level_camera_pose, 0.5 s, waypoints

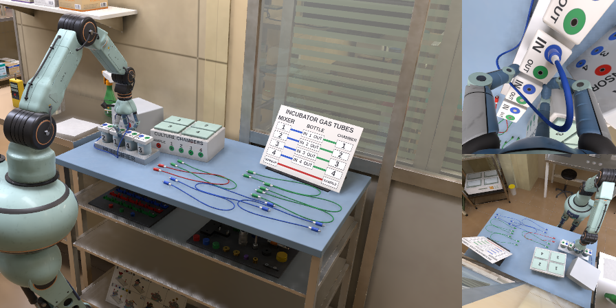R -411 794 1912, 1 100 2, 52 -2 85, 37, tips 0 -42 146, 8 18 140, -4 17 140. Base. Camera 897, 2 42 91, 100 -5 0
R397698728501600502552498585037t500500500i500500500m500500500 B500500500

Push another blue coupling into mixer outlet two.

R396699725500600500552500585022t500532488i484477486m517475483
